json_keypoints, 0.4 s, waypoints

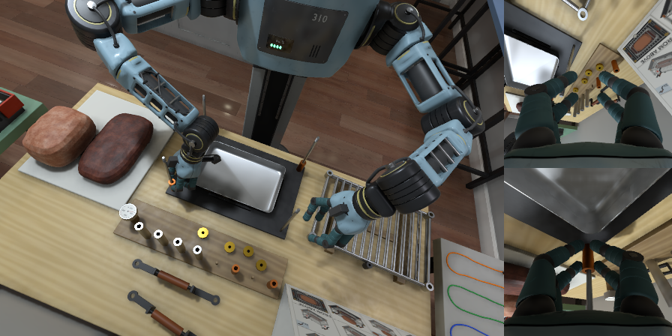R 435 -255 54, 17 -30 -94, 88 47 1, 6, tips 19 -12 130, 19 10 129, -19 16 131, -19 -15 130. L 554 111 209, 9 -32 -94, 96 28 -1, 29, tips 19 23 131, 19 -23 131, -19 -23 131, -19 23 131. Base. Camera 741 -85 744, -50 5 -87, -13 98 13
{"right": {"points": [414.1, -219.1, 166.6, 423.1, -261.3, 53.9, 446.3, -249.2, 54.2], "thumb": [18.6, -12.2, 129.5], "index": [18.6, 10.2, 128.6], "middle": [-18.6, 16.1, 130.6], "ring": [-18.6, -15.5, 130.4]}, "left": {"points": [543.4, 149.9, 321.6, 577.1, 118.0, 208.3, 530.1, 104.2, 208.8], "thumb": [18.6, 22.6, 131.2], "index": [18.6, -22.6, 131.2], "middle": [-18.6, -22.8, 131.2], "ring": [-18.6, 22.8, 131.3]}, "base": [0.0, 0.0, 0.000]}

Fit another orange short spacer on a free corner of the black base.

{"right": {"points": [414.1, -219.5, 166.4, 413.5, -266.9, 53.5, 456.4, -244.3, 54.2], "thumb": [18.6, -22.1, 131.5], "index": [18.6, 22.5, 131.2], "middle": [-18.6, 22.7, 131.2], "ring": [-18.6, -22.6, 131.0]}, "left": {"points": [598.7, 91.8, 249.7, 646.4, 91.1, 136.9, 620.9, 49.5, 136.9], "index": [18.6, -21.9, 131.7], "middle": [-18.6, -22.3, 131.2], "ring": [-18.6, 23.1, 131.2]}}
